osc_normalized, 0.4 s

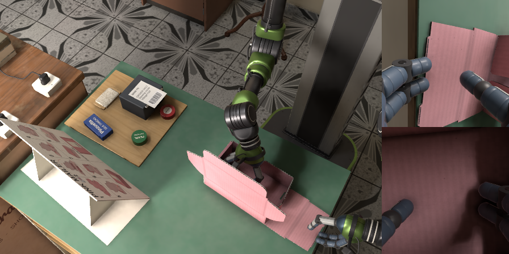R 542 -20 822, 30 -4 -95, 1 -100 4, 67, tips 0 -42 145, 12 42 147, -12 42 147. L 554 262 830, 25 -60 -76, 6 -77 63, 30, tips 0 24 145, 12 -22 147, -12 -24 146. Base. Camera 1061 254 1989, -41 -37 -83, -63 78 -4

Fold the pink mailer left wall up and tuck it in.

[0.000, 0.000, 0.000, 0.000, 0.000, 0.000, -0.24, 0.000, -0.008, -0.006, 0.000, 0.000, 0.000, 0.000, 0.000, 0.000, 0.002, -0.007, 0.065, 0.000, 0.000, 0.000, 0.53, 0.000, 0.000, 0.000, 0.000, 0.000, 0.000, 0.000, 0.000, 0.000, 0.000, 0.000, 0.000]
